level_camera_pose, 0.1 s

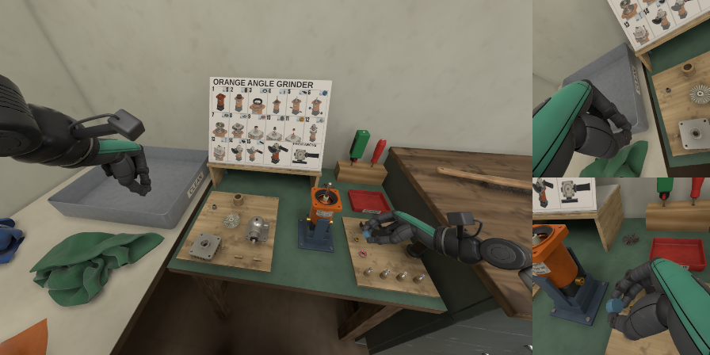R 282 429 276, -70 71 9, 16 4 99, 14, tips 15 31 125, 24 62 125, 6 58 126, -10 42 58, -22 41 52. L -254 255 273, 0 100 1, 12 1 -99, 0, tips 14 -39 123, 19 -50 125, 7 -44 68, -10 -41 61, -22 -40 55. Base. Head 0 31. Camera 518, 0 64 77, 100 0 0
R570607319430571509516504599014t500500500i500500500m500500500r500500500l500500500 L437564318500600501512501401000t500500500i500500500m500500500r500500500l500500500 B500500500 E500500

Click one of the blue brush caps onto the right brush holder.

R569607321423563510527519594000t501508498i499495499m501498499l501500500 Lt500497499i500499500
